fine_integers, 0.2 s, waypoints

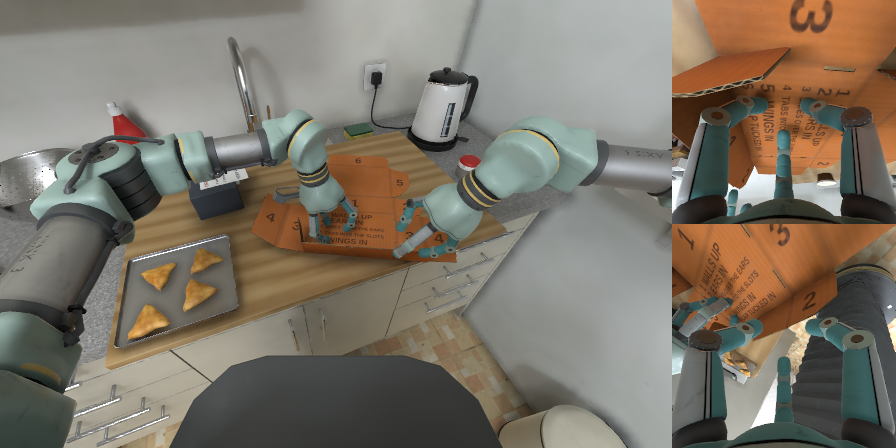R 431 -142 120, 11 44 -89, -95 -22 -23, 56, tips 0 -36 147, 31 18 147, -31 18 147. L 530 5 52, -1 -22 -98, 88 47 -11, 44, tips 0 30 147, 26 -15 147, -26 -15 147. Base. Head 0 47. Camera 102 -2 526, 68 0 -73, 0 -100 0
43120,-14171,12017,-21506,16290,2479,5586,0,-3584,14651,3144,1801,14679,-3090,1790,14663,53036,549,5239,15423,25962,-2930,4424,0,3025,14650,2604,-1475,14663,-2604,-1527,14677,0,0,0,-5,8185

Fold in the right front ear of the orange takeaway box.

43634,-14370,9981,-21573,16224,2545,5593,0,-3551,14642,3127,1795,14686,-3100,1800,14657,53033,571,4122,15397,25998,-3063,4509,0,3270,14761,2605,-1177,14752,-2639,-1531,14609,-8,-8,-2,-30,8177
